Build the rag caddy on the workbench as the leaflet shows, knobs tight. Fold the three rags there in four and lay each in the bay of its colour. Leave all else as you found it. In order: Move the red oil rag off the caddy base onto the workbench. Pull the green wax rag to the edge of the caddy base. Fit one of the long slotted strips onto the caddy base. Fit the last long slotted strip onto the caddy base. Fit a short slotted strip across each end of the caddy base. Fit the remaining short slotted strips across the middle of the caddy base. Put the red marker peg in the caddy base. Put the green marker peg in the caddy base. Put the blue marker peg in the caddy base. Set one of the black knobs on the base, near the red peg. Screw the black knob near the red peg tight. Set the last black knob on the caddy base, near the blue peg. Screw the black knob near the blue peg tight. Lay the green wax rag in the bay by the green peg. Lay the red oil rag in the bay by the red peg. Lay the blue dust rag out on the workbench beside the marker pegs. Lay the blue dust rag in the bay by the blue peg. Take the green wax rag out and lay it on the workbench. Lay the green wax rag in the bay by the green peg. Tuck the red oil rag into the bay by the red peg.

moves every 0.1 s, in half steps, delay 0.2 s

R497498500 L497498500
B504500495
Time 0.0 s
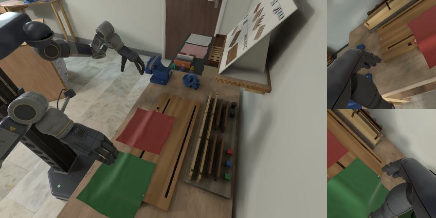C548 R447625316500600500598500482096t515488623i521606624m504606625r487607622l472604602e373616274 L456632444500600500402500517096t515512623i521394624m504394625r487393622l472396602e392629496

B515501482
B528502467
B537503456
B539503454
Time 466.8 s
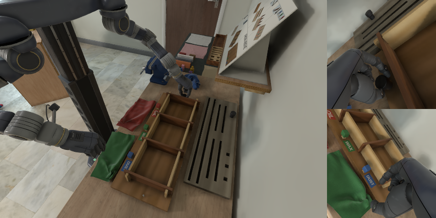C548 R437639324505600501598495517023t515521624i515573626m506543574r490541566l478539559e332586319 L532667431501600499406501534005t500468624i529441625m507456569r491459562l478459556e473614513

Lt503505500i498493500
Lt511508500i490492500
Lt516508500i484493500
Lt515504499i486497500
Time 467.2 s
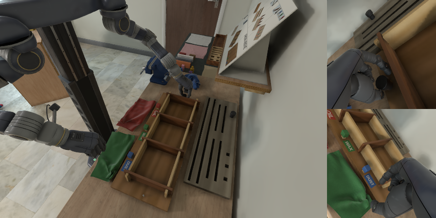C548 R437639324505600501598495517023t515521624i515573626m506543574r490541566l478539559e332586319 L533667432501600499406501534013t502473624i528433625m507456569r491459562l478459556e474614513

Lt509498499i493503500
Lt504490498i499511498
Lt501485497i502515497
Lt497487498i502514497
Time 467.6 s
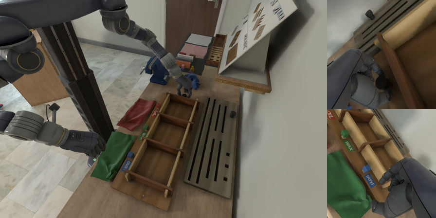C548 R437639324505600501598495517023t515521624i515573626m506543574r490541566l478539559e332586319 L533667432501600499406501534014t517473623i515433625m507456569r491459562l478459556e473614513

hold
Lt496487497i503514496
Lt496486497i505514496
Lt495485497i505515496
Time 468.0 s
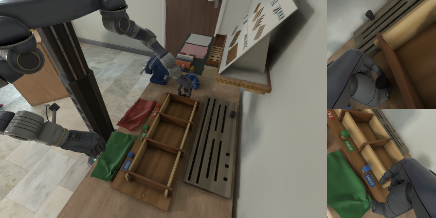C548 R437639324505600501598495517023t515521624i515573626m506543574r490541566l478539559e332586319 L533667431501600499406501534012t515472624i516433625m507456569r491459562l478459556e474614513

Lt496484497i504515496
Lt498483497i503516496
Lt499482497
Li499515496
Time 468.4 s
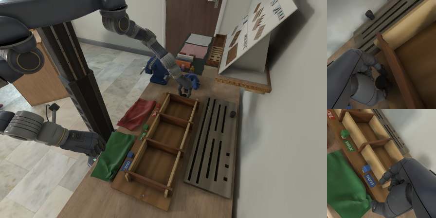C548 R437639324505600501598495517023t515521624i515573626m506543574r490541566l478539559e332586319 L533667431501600499406501534009t506470624i525437625m507456569r491459562l478459556e474614513

Lt496497500i503502500
Lt496500500i505498500
Lt496501500i505497500
Lt500503500i501495500
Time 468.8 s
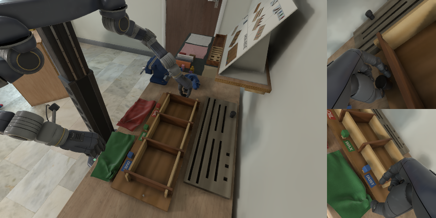C548 R437639324505600501598495517023t515521624i515573626m506543574r490541566l478539559e332586319 L533667432501600499406501533006t499469624i531440625m507456569r491459562l478459556e474614513

Lt508507500i493492500
Lt515508500i485492500
Lt517506500i484494500
Lt511500499i490500499
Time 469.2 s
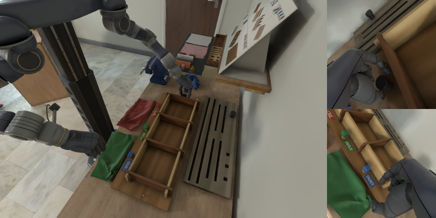C548 R437639324505600501598495517023t515521624i515573626m506543574r490541566l478539559e332586319 L533667432501600499406501534016t506474625i525431625m507456569r491459562l478459556e473614513

Lt505493498i497508498
Lt501486497i501514497
Lt501486497i502515497
Lt497487497
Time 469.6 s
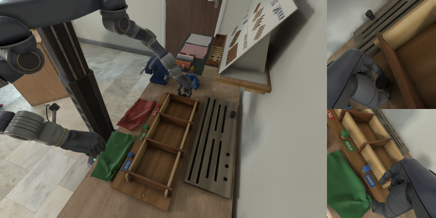C548 R437639324505600501598495517023t515521624i515573626m506543574r490541566l478539559e332586319 L533667432501600499406501534013t517473624i515433624m507456569r491459562l478459556e474614513

Lt496487497i503514497
L499500501t496487497i504514496
Lt496486497i505515496
Lt496484497i505515496
Lt497483497i504515496
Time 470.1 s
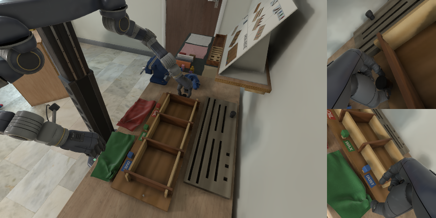C548 R437639324505600501598495517023t515521624i515573626m506543574r490541566l478539559e332586319 L533667431501600499406501534012t513473624i518434625m507456569r491459562l478459556e474614513

Lt498482497i502515496
Lt501482497i500515496
Lt503483498
Lt496499500i503499500
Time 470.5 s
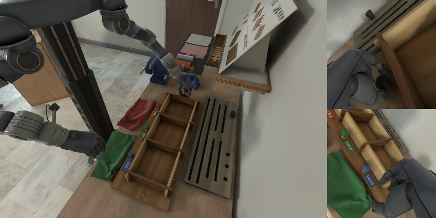C548 R437639324505600501598495517023t515521624i515573626m506543574r490541566l478539559e332586319 L533667431501600499406501534006t503469624i528440625m507456569r491459562l478459556e474614513

Lt496501500i505496500
Lt498503500i503494501
Lt504506500i496492500
Lt513508500i488492500
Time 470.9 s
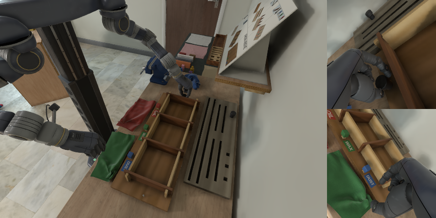C548 R437639324505600501598495517023t515521624i515573626m506543574r490541566l478539559e332586319 L533667432501600499406501533006t498468624i533439625m507456569r491459562l478459556e474614513

Lt517507500i484493500
Lt514503499i488498500
Lt507496499i494505499
Lt502489498i499512498
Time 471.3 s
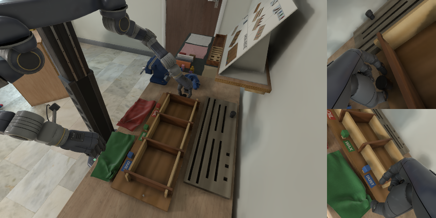C548 R437639324505600501598495517023t515521624i515573626m506543574r490541566l478539559e332586319 L533667432501600499406501534019t513476624i518429625m507456569r491459562l478459556e474614513

Lt501485497i502515497
Lt497487497i502514497
Li503513497
Lt496487497i503514496
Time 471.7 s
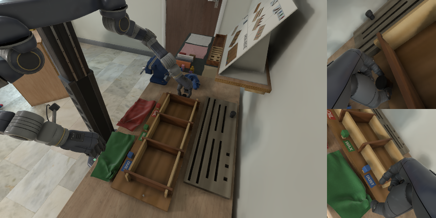C548 R437639324505600501598495517023t515521624i515573626m506543574r490541566l478539559e332586319 L533667431501600499406501534013t517472624i515434625m507456569r491459562l478459556e474614513

Lt496486497i505514496
Lt496485497i505515496
Lt496483497i504515496
Lt498483497i503515496
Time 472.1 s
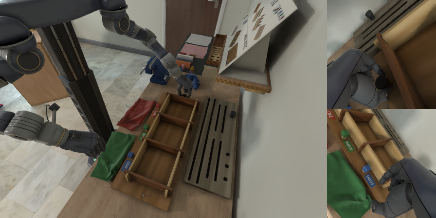C548 R437639324505600501598495517023t515521624i515573626m506543574r490541566l478539559e332586319 L533667431501600499406501534012t511472624i520435625m507456569r491459562l478459556e474614513

Lt500482498i501515496
Li499515496
Lt496497500i503500500
Lt495500499i504497500
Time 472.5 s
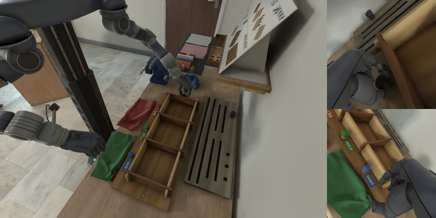C548 R437639324505600501598495517023t515521624i515573626m506543574r490541566l478539559e332586319 L532667431501600499406501534005t502468624i528440625m507456569r491459562l478459556e474614513

Lt496502499i504496500
Lt501504500i499494500
Lt510508500i492492500
Lt517508500i485492500
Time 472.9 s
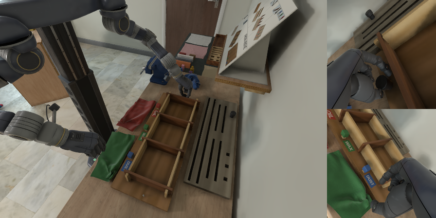C548 R437639324505600501598495517023t515521624i515573626m506543574r490541566l478539559e332586319 L533667432501600499406501533007t497469624i533438625m507456569r491459562l478459556e474614513

Lt516506500i485495500
Lt510499500i491502500
Lt504491499i498509499
Lt501485497i501515497
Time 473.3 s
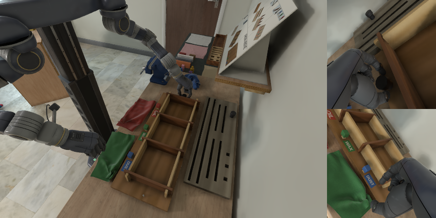C548 R437639324505600501598495517023t515521624i515573626m506543574r490541566l478539559e332586319 L533667432501600499406501534019t515477624i516429625m507456569r491459562l478459556e474614513

Lt497487497i502515497
Lt497487497
Lt497487497i504514496
Lt496486497
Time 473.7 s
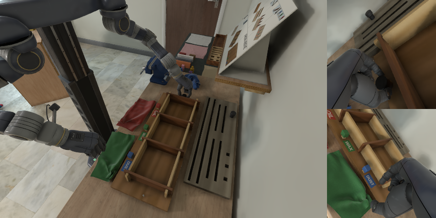C548 R437639324505600501598495517023t515521624i515573626m506543574r490541566l478539559e332586319 L533667431501600499406501534013t516473624i515434625m507456569r491459562l478459556e474614513

Lt496485497i505514496
Lt496484497i505515496
Lt497483497i504515496
Lt498482497i501515496
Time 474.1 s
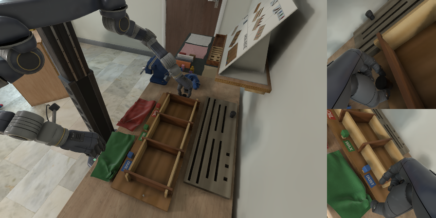C548 R437639324505600501598495517023t515521624i515573626m506543574r490541566l478539559e332586319 L533667431501600499406501534012t511472624i521435625m507456569r491459562l478459556e474614513

Li499515496
Lt496496500i504502500
Lt496499500i505499500
Lt496500500i505497500
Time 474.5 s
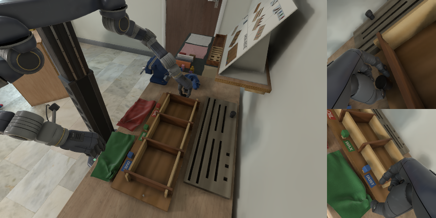C548 R437639324505600501598495517023t515521624i515573626m506543574r490541566l478539559e332586319 L532667431501600499406501534005t501468624i528441625m507456569r491459562l478459556e474614513

Lt499502500i501495500
Lt506506500i494492500
Lt514508500i487492500
Lt517507500i484494500
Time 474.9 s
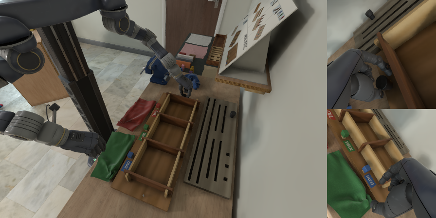C548 R437639324505600501598495517023t515521624i515573626m506543574r490541566l478539559e332586319 L533667432501600499406501534008t498470624i532436625m507456569r491459562l478459556e474614513

Lt513502499i489499500
Lt506494498i495506499
L499500501t502487498i500513498
Lt501485497i502515497
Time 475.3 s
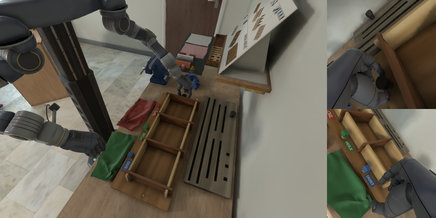C548 R437639324505600501598495517023t515521624i515573626m506543574r490541566l478539559e332586319 L533667432501600499406501534018t517476624i515430625m507456569r491459562l478459556e474614513

Lt497487498i502514497
Lt496487497i503514496
Lt495487497i504514496
Lt495486497i505515496
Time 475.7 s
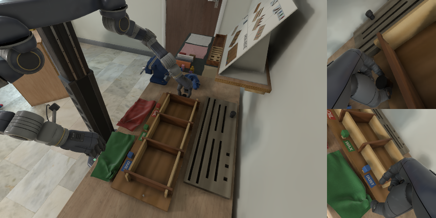C548 R437639324505600501598495517023t515521624i515573626m506543574r490541566l478539559e332586319 L533667431501600499406501534012t516472624i515433625m507456569r491459562l478459556e473614513

Lt496485497i505515496
Lt497483497i504515496
Lt498483497i502515496
Lt500482497i501515496
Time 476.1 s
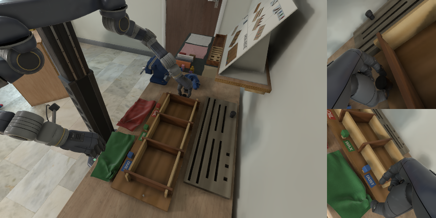C548 R437639324505600501598495517023t515521624i515573626m506543574r490541566l478539559e332586319 L533667431501600499406501534010t508471624i523436625m507456569r491459562l478459556e474614513

Li499515496
Lt493497499i504501500
Lt492499499i505497500
Lt493500499i504495500
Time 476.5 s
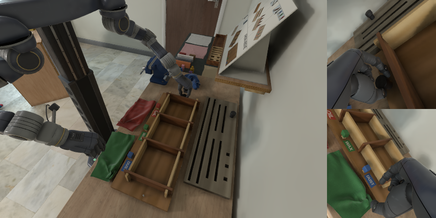C548 R437639324505600501598495517023t515521624i515573626m506543574r490541566l478539559e332586319 L532667431501600499406501533006t505469625i529441625m507456569r491459562l478459556e474614513

Lt502504499i498493500
Lt511508500i490491500
Lt517508500i484493500
Lt515504500i486497500
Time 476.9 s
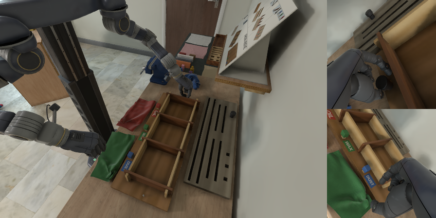C548 R437639324505600501598495517023t515521624i515573626m506543574r490541566l478539559e332586319 L533667432501600499406501533011t500471624i531435625m507456569r491459562l478459556e473614513

Lt508497499i492503499
Lt503489498i499511498
Lt501485497i502515497
Lt497487497i502514497
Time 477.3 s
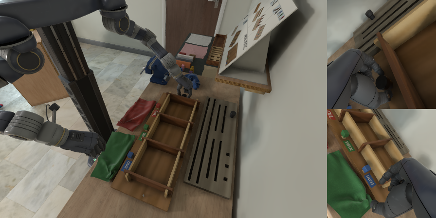C548 R437639324505600501598495517023t515521624i515573626m506543574r490541566l478539559e332586319 L533667432501600499406501534018t517476624i515431625m507456569r491459562l478459556e473614513

hold
Lt496487497i503514497
Lt496486497i505514496
Lt495485497i506515496
Lt493484497i505516496
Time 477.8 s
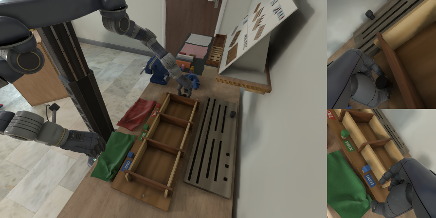C548 R437639324505600501598495517023t515521624i515573626m506543574r490541566l478539559e332586319 L533667432501600499406501533013t516472624i517434625m507456569r491459562l478459556e473614513

Lt493483497i503516496
Lt494482497i502515496
Li500513496
Lt489496499i504498501
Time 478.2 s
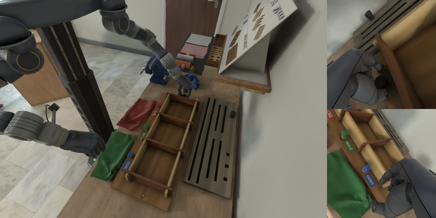C548 R437639324505600501598495517023t515521624i515573626m506543574r490541566l478539559e332586319 L532667431501600499406501534006t511470625i526442624m507456569r491459562l478459556e474614512

Lt487499499i506493502
Lt488500498i507493501
Lt497502498i501493500
Lt507507499i493492500
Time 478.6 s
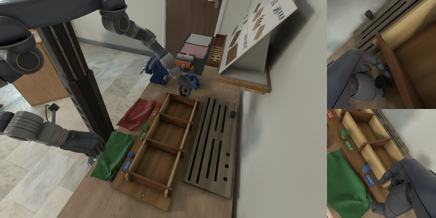C548 R437639324505600501598495517023t515521624i515573626m506543574r490541566l478539559e332586319 L533667432501600499406501533006t498469625i532439625m507456569r491459562l478459556e474614513

Lt515509500i485492500
Lt517506500i484495500
Lt511500500i490500500
Lt505492499i497508499
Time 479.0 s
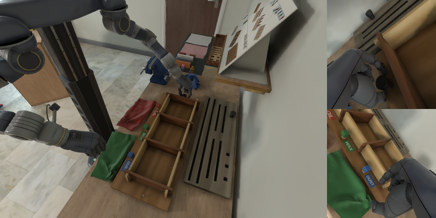C548 R437639324505600501598495517023t515521624i515573626m506543574r490541566l478539559e332586319 L533667432501600499406501534019t512477624i518430625m507456569r491459562l478459556e473614513

Lt502486498i502514498
Lt501486497i502515497
Lt497487497
Li503514496
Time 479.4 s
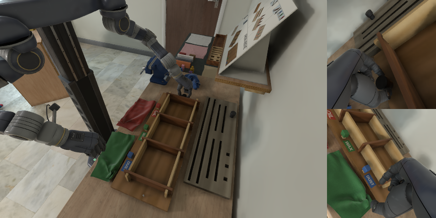C548 R437639324505600501598495517023t515521624i515573626m506543574r490541566l478539559e332586319 L533667432501600499406501534013t516473624i515434625m507456569r491459562l478459556e473614513

Lt496486497i505514496
Lt495485497i505515496
Lt494484497i505515496
Lt494483497i504516496
Lt494482497
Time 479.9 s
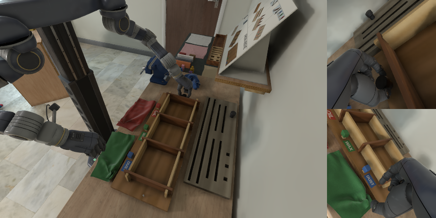C548 R437639324505600501598495517023t515521624i515573626m506543574r490541566l478539559e332586319 L533667431501600499406501533011t514472625i521435626m507456569r491459562l478459556e473614513

Li500514496
Lt497483496
Lt489498498i506496501
Lt487500498i507492501
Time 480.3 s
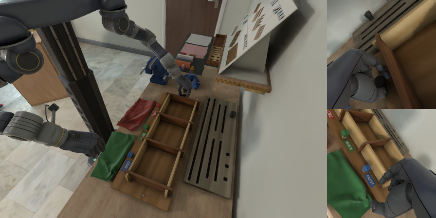C548 R437639324505600501598495517023t515521624i515573626m506543574r490541566l478539559e332586319 L532667431500600499406501534003t510469626i527445624m507456569r491459562l478459556e474614512

Lt489501498i505491501
Lt501504499i497492500
Lt512508500i488492500
Lt517507500i484493500
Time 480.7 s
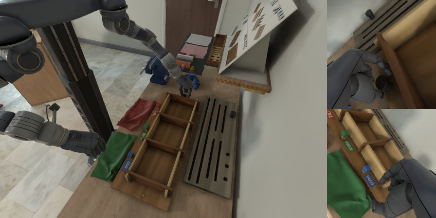C548 R437639324505600501598495517023t515521624i515573626m506543574r490541566l478539559e332586319 L533667432501600499406501533010t499470624i531436625m507456569r491459562l478459556e474614513

Lt514503500i488498500
Lt507496499i494505500
Lt503488498i500512498
Lt501485497i502515497
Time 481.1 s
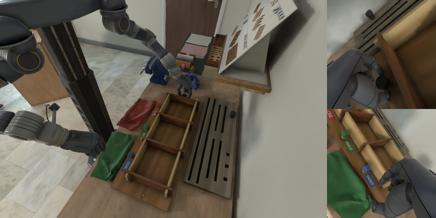C548 R437639324505600501598495517023t515521624i515573626m506543574r490541566l478539559e332586319 L533667432501600499406501534017t516475624i515431625m507456569r491459562l478459556e473614513

Lt497487497i502514497
hold
Lt496487497i503514496
Lt495486497i505514496
Lt494485497i506515496
Lt493484497i505516496
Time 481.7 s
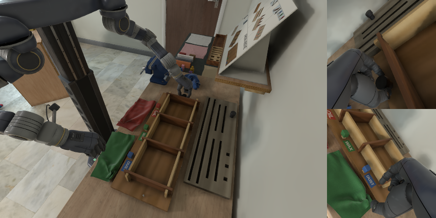C548 R437639324505600501598495517023t515521624i515573626m506543574r490541566l478539559e332586319 L533667431501600499406501533012t516472624i516434625m507456569r491459562l478459556e473614513

Lt494483497i503516496
Lt495483497i501514496
Lt496483497i500512497
Lt489497499i505497501
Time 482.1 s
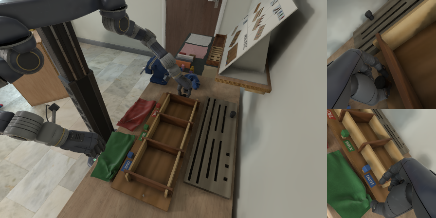C548 R437639324505600501598495517023t515521624i515573626m506543574r490541566l478539559e332586319 L532667431501600499406501534006t511470625i526442624m507456569r491459562l478459556e474614512

Lt487500498i507493501
L509504508t488500498i506491501
Lt498503499i499492500
Lt509507500i491491500
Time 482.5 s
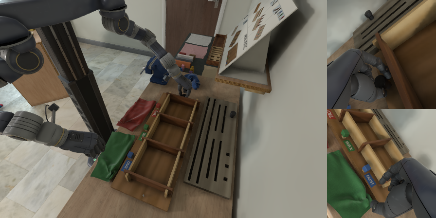C548 R437639324505600501598495517023t515521624i515573626m506543574r490541566l478539559e332586319 L532667431501600499406501533006t500469625i532440625m507456569r491459562l478459556e474614513

Lt516508500i485492500
Lt516506500i485495501
Lt510499499i491502500
Lt504491498i498510498
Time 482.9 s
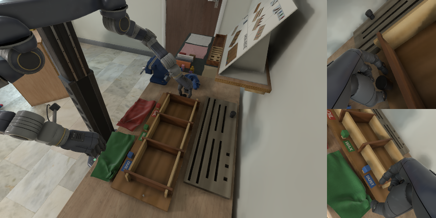C548 R437639324505600501598495517023t515521624i515573626m506543574r490541566l478539559e332586319 L533667432501600499406501534018t511476624i520429625m507456569r491459562l478459556e473614513

Lt501485497i501515497
Lt497487498i502515497
hold
Lt497487497i504514496
